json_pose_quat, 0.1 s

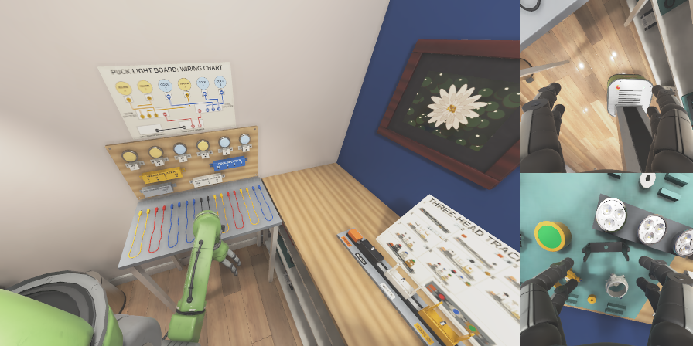R 145 -773 105, 0 0 -100, 66 75 0, 94, tips 18 -55 146, 18 55 146, -18 55 147, -18 -55 147. L 390 243 78, 0 0 -100, 0 -100 0, 126, tips 18 74 147, 18 -74 147, -18 -74 147, -18 74 147. Base. Camera 116 16 781, 77 17 -62, 22 -98 0
{"right": {"position": [0.145, -0.773, 0.105], "rotation": [0.001, -0.351, -0.937, 0.000], "gripper": 0.094, "thumb": [0.018, -0.055, 0.146], "index": [0.018, 0.055, 0.146], "middle": [-0.018, 0.055, 0.147], "ring": [-0.018, -0.055, 0.147]}, "left": {"position": [0.390, 0.243, 0.078], "rotation": [0.002, -1.000, 0.002, -0.001], "gripper": 0.126, "thumb": [0.018, 0.074, 0.147], "index": [0.018, -0.074, 0.147], "middle": [-0.018, -0.074, 0.147], "ring": [-0.018, 0.074, 0.147]}, "base": [0.000, 0.000, 0.000]}

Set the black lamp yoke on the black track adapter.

{"right": {"position": [0.145, -0.773, 0.093], "ring": [-0.018, -0.055, 0.146]}}
